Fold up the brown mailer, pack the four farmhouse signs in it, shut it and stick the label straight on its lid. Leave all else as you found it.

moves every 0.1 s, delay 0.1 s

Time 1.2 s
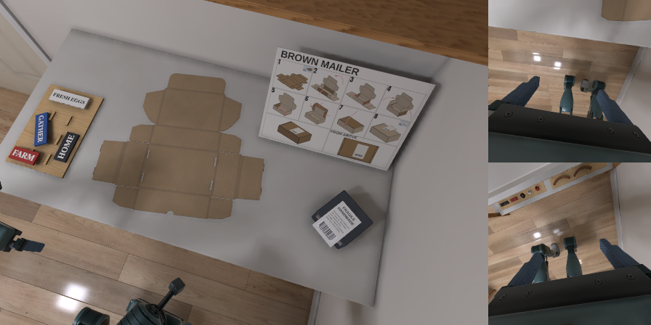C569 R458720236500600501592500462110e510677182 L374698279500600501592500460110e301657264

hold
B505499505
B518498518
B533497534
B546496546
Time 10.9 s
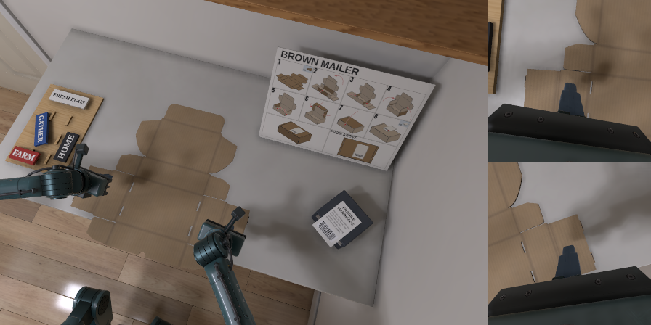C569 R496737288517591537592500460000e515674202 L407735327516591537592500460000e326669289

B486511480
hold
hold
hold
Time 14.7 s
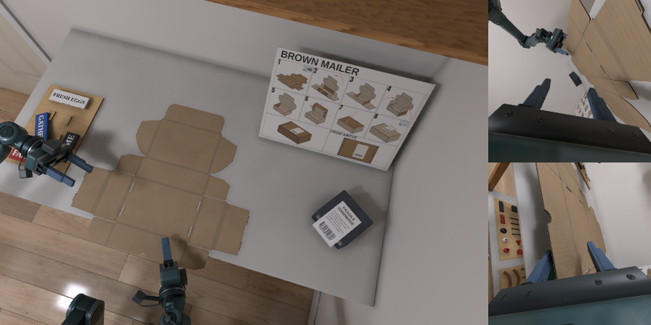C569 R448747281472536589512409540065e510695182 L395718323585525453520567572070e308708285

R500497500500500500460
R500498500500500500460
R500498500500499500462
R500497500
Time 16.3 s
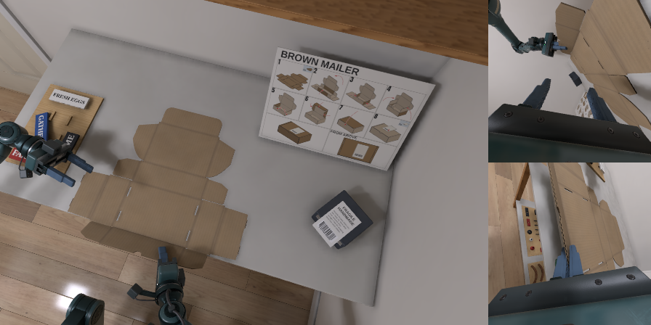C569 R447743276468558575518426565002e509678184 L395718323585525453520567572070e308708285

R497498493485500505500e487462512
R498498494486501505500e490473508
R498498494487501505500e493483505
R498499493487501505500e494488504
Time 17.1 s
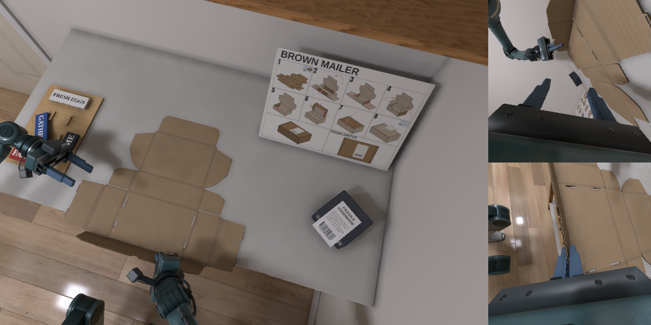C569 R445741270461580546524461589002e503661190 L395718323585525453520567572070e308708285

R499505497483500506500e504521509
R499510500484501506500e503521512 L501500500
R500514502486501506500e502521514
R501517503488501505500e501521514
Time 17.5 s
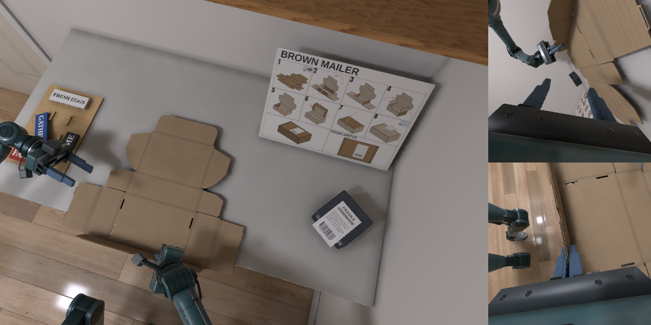C569 R445742271456585528526482595002e505668193 L396718323585525453520567572070e308708285

R501517504489501505500
R502516506492501504500
R502514507495500503500
R502512507497500502500
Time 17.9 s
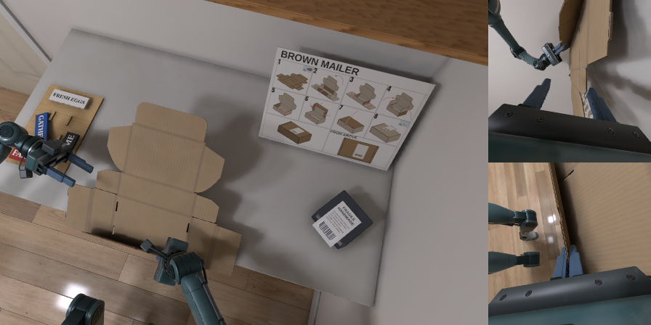C569 R446747273452586517527496596002e504674199 L396718323585525453520567572070e308708285

R502509506497501502500 L501500500
R501506504 L510500497
R501505503 L522501494
L529501493
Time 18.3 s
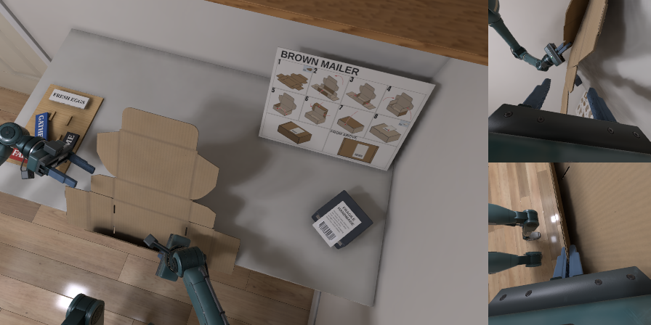C569 R446749274451586514527500596002e503675202 L398717322585525453520566572070e309708285

L531501493
L530500493
L529500493
L520501495
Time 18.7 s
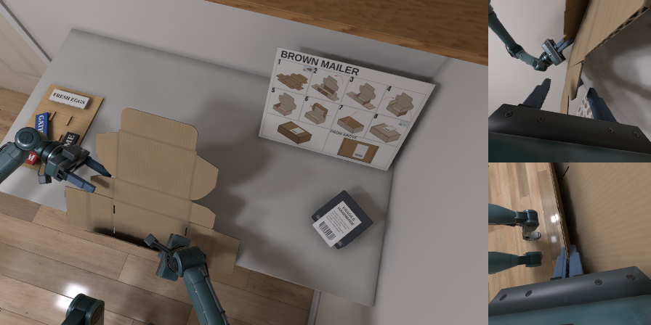C569 R446749274451586514527500596002e503675202 L411717319585525453520567572070e316709286

hold
hold
L500500501
hold
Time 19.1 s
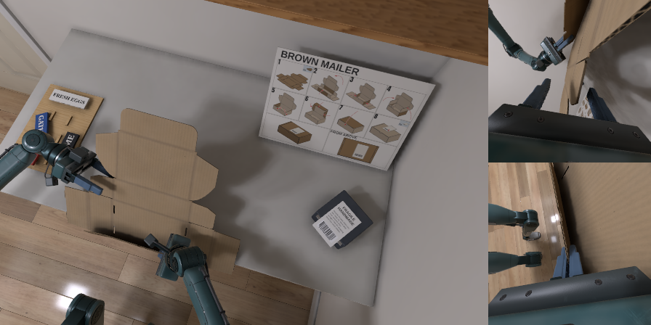C569 R446749274451586514527500596002e503675202 L415718318585525453520567572070e319709286

hold
hold
L501501502
hold
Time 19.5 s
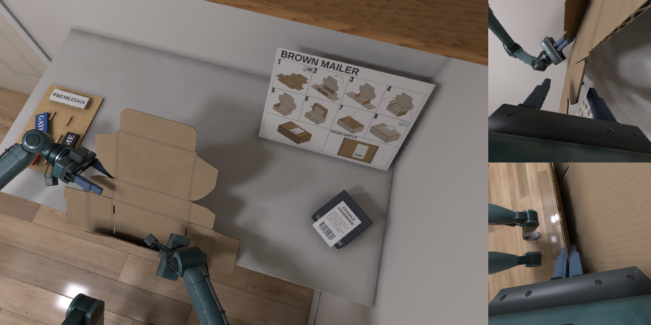C569 R446749274451586514527500596002e503675203 L415717318585525453520567572070e319709286

hold
hold
L504500500500500499460
L508500500501501499460
L509500500501501500460
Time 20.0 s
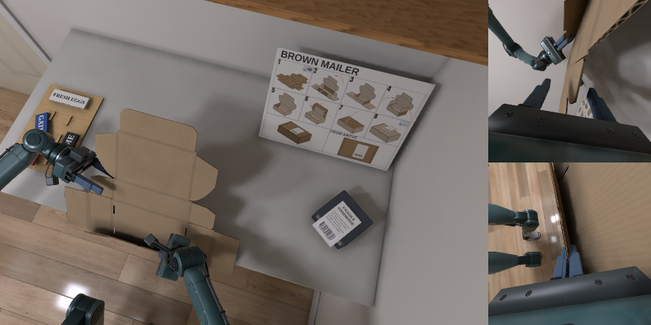C569 R446749274451586514527500596002e503676203 L416717318585524453521566572070e319709286

R501504502500500501500 L509500500501501500460
L509500500501501500460
L509500500501501500460
L506501500501500500466
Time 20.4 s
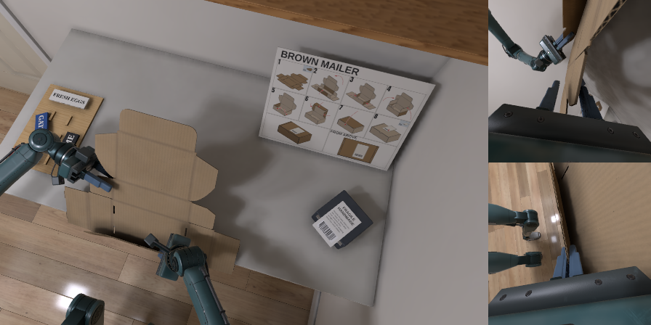C569 R446749274451586514527500596002e503676203 L419717318584525452522565573034e324709287

hold
L500501501
hold
R501503500501500501500 L500502502504500499500
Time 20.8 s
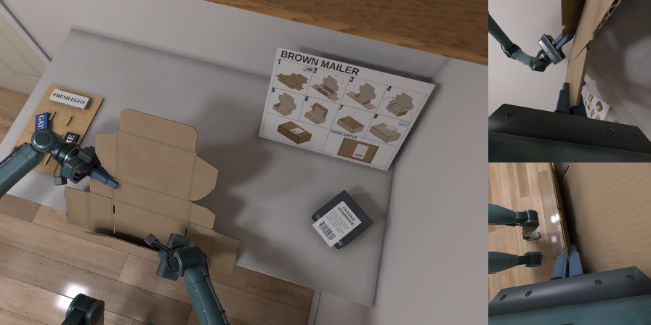C569 R446749274451586514527500596002e503676203 L421717317584525452522564573003e325708287

R500501499503500500500 L501504503508500497500
R500500497504500500500 L501505504511500497500
R499499497505500500500 L501506504513500496500
R499498496505500500500 L501508504515500495500e493501499
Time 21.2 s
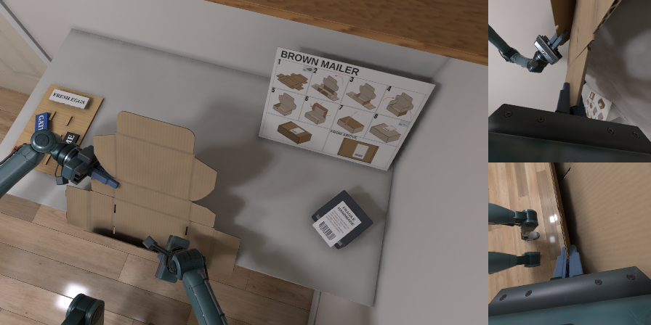C569 R446749273452586516527497596002e504675201 L421718318585527454524557579002e324709287

R499497496505500500500 L501510503517500495500
R499496496505500500500 L501511502518500495500
R499495496506500500500 L500513501519500495500
R499494497506500499500 L500514500519500495500
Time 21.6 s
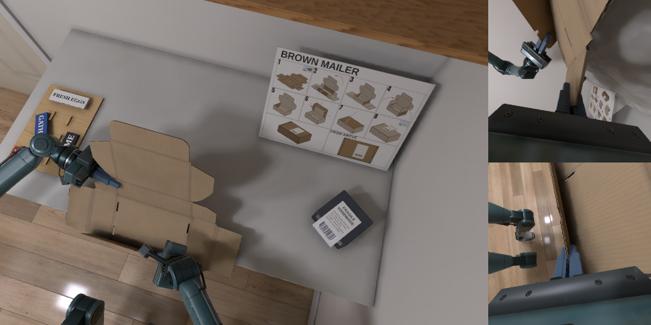C569 R445747271454586522527489596002e505674197 L421721319587530461528536589002e321710286

R499494497506500500500 L500515499519500495500
R500494498506500500500e504504488 L500515498518500495500
R500494498506500500500e505506487 L499515497517500495500
R500495499505500500500e504505490 L499515496516500495500
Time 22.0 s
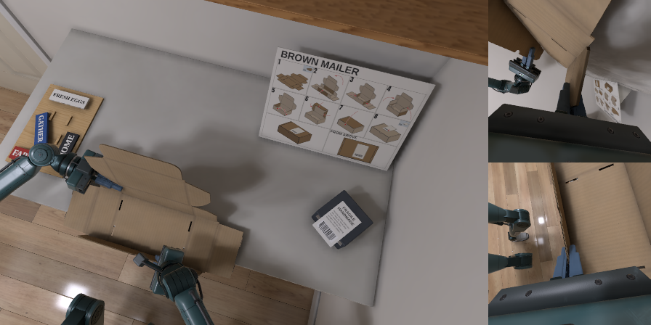C569 R445744269456585530527481595002e506673192 L421726318590532469529510595002e316715284

R499495499505500500500 L499514496515500496500
R500496499504500500500 L499513496513501496500
R500497500503500500500 L499511497509501498500
R500499500502500501500 L501506502496500501500
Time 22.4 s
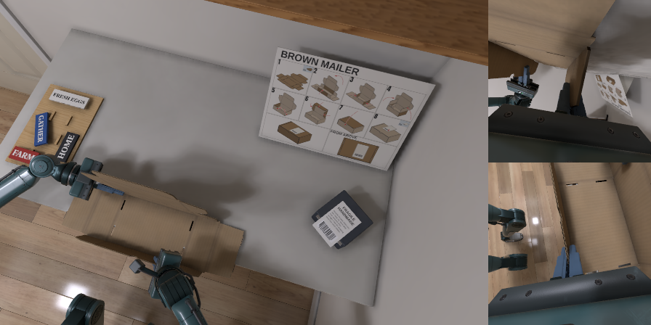C569 R445741269457583535526474593002e507673189 L421732316592532476529488595002e312719282

L502502507485500505500
L502500506488500504500
hold
L500501500500500500500
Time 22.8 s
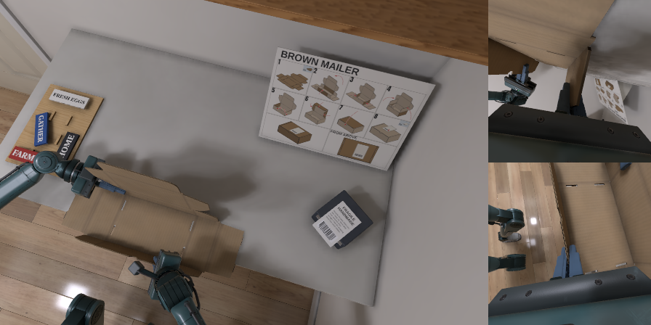C569 R445741269458583537526472593002e508673188 L421733318590532472529500596002e315718283

hold
R500500500500500501511
hold
hold
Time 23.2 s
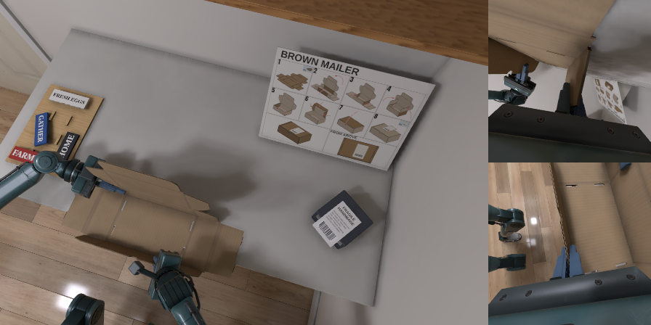C569 R445741269458583536526473593007e508673188 L421733318590532472529501596002e315718283

hold
R501498499
R507486494
R515473489499501501500
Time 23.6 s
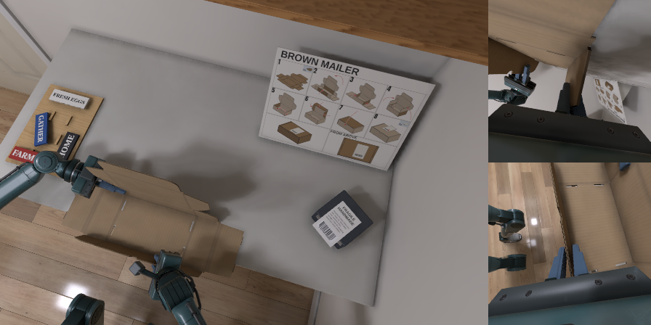C569 R445740268457583536526473593013e508674187 L421733318590532472529501596002e315718283

R521470489496504503500
R525475493493508506500
R530487502489515511500
R534497509485520515500e500501499
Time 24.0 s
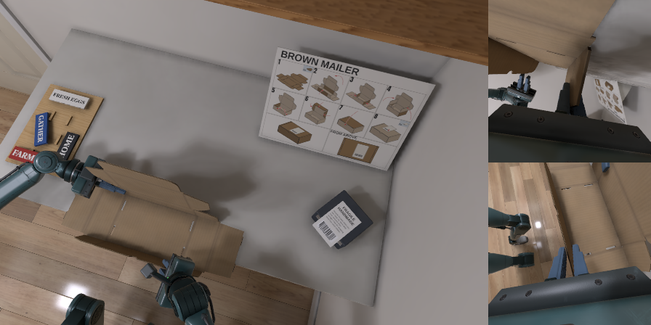C569 R455728265455582535536482591013e509674177 L421733318590532472529501596002e315718283

R535502513482523517500
R535503513482523517500
R535503513483523517500
R535503513483524517500
